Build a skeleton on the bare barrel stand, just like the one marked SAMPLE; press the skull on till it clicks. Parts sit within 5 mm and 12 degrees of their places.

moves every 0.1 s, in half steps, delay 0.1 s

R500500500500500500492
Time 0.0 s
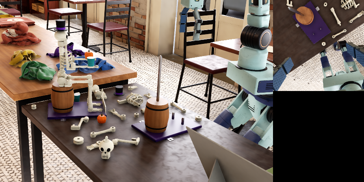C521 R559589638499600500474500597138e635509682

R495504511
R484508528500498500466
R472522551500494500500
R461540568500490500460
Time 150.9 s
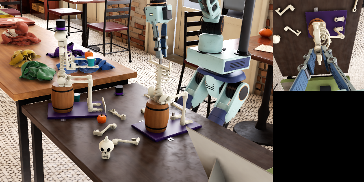C521 R530602617511599487567502574021e579542693

R500510500
R500510500
R500510500
R499510502
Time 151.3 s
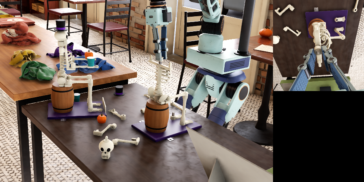C521 R530604617511599487567502574021e579541693

R499512502
R498510499
R500510500
R500510500
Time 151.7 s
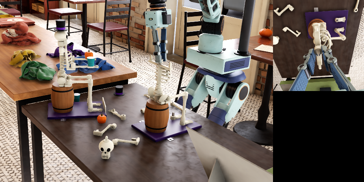C521 R530607617511599487567502574021e579541693

R500506500
hold
hold
R498504499501500498510
hold
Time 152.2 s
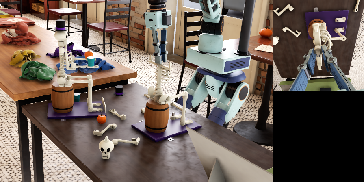C521 R530607617511599487567502574021e579541693

hold
R502500501
hold
hold
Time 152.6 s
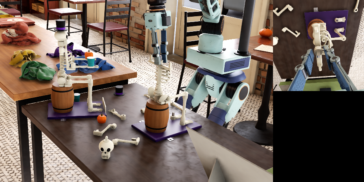C521 R530608617512598487567502574031e579542692

R496480503
R496460507
R495448513501494503500
R499448520503488504504
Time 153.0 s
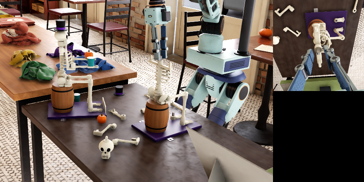C521 R529602618512599487567502574031e578541693

R505458534504486502500
R511474553504482502500
R516504574503472504500e546440542
R519536586504464506500
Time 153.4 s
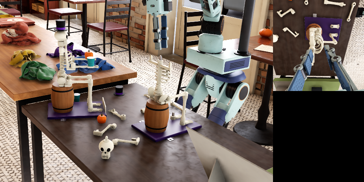C521 R530595627511599491557502582035e580536698

R513566588505458507500
R507582578505454507500
R503594569504450509500
R501598564503448511500
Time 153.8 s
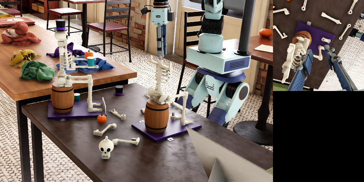C521 R533610645507600496527502596035e589525708

R499600560503448511500
R496604556503448511500
R494602551502450510500
R493602548500452509500
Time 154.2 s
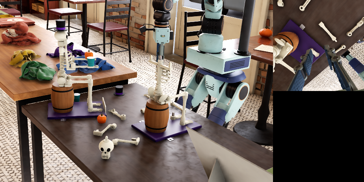C521 R532632658500600499488501599035e590522711

R492606546497454510500
R492604543497460510500
R494600538499466506500
R495588527498476504500
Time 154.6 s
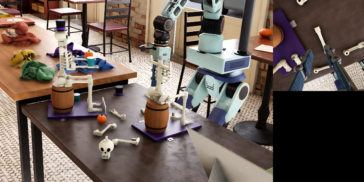C521 R531656667494600497456500590035e585524710

R495570518498486504500
R495550511499492502500
R498526504
hold
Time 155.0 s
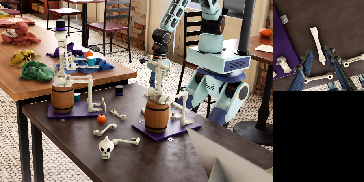C521 R530669671493600496447500585035e577529706

hold
hold
R498520499
R499540497
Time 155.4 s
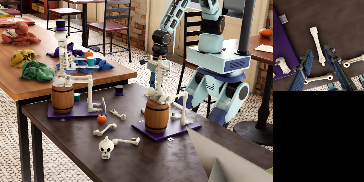C521 R530670670493600496447500585035e577530706

R499550497498500499500
R496546498
R496536498
R499524497
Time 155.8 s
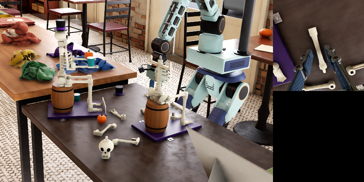C521 R529680670494600495447501585035e572536702

R500512500
hold
hold
R500498500500500500479
hold
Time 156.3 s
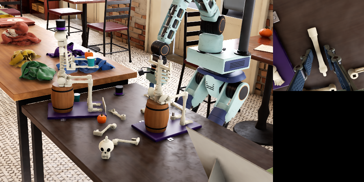C521 R529682670494600495447501585035e570538701

hold
hold
hold
hold
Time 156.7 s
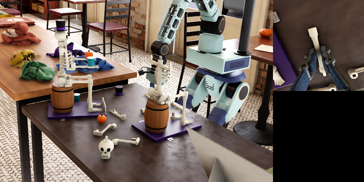C521 R529682670494600495447501585015e570538701

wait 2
R501482498501500498500
R502462496503504495500
R504450493508516484500
R509450491515530472500e505506491
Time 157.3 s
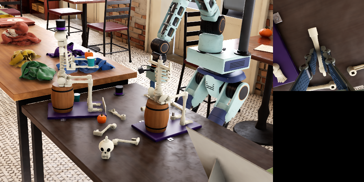C521 R529678670495600496448501586015e572536702

R513454484516540461500
R516462477515544454500
R516470477511544452500
R518474473508546450500
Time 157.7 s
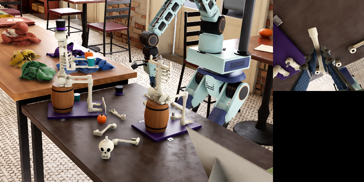C521 R532668667522598504473502596015e569540700

R518476473504546448500
R518478473500546448500
R518480473494546450500
R517478471490548450500
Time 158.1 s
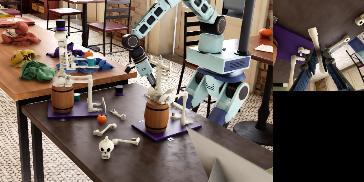C521 R536663661555583495507501600015e555550701

R517480471484548452500
R517480471482548452500
R518480469476548454500
R517482466473546457500
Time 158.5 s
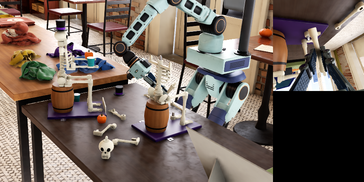C521 R540658655574557465542501591015e543557709

R518486464471544460500e463528537
R519488463471544465500
R518496464474536471500
R515504470480528478500
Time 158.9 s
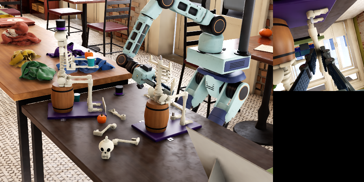C521 R544655647570525433569502572015e535563717

R511516479487518486500
R508520488492510494500
R503514495
R501506498
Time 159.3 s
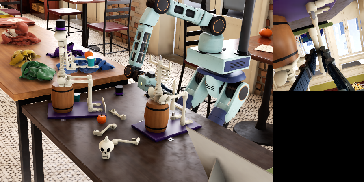C521 R547657642561509421579501561015e531570720

hold
hold
hold
R502500505
R504500509
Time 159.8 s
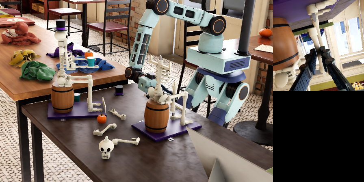C521 R547658642560509421579501561015e531571720

R504500509
R504502509502500501500
R504504509
R504504509
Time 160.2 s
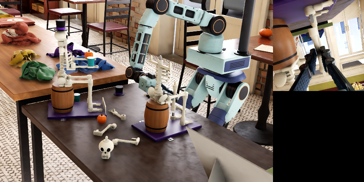C521 R548658644560509421580501561015e531570720

R502508505
R501510503
R502508501
R500506500
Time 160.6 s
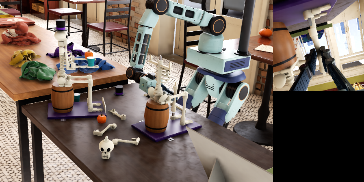C521 R548660645560510421580501561015e530571721

R500508500
R500508500
R500506500
R500506500500502500500
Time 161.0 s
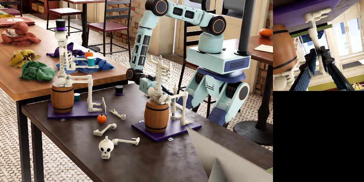C521 R548661645560510421579501561015e530572720

R500508500
R500508500
R500508500
R500510500
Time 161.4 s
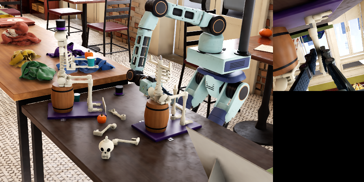C521 R548663645560509420580501560015e529574720

R500510500
R500508500
R500508500
R499508502
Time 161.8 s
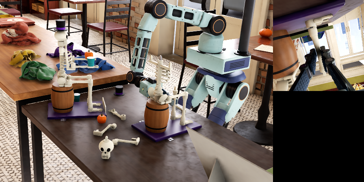C521 R548665645560509420580501560015e529576720

hold
hold
R500504500500500500510
hold
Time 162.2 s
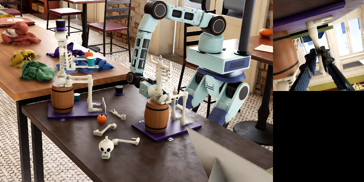C521 R548666645560509420580501560015e529576720

hold
hold
hold
hold
R487498516502498501500
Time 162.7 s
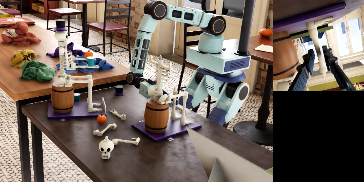C521 R548666645560509420580501560025e529577720

R476496533505494503500
R475496539514478512500
R482496531522464523503e528460467
R488496528527454530500e541454451
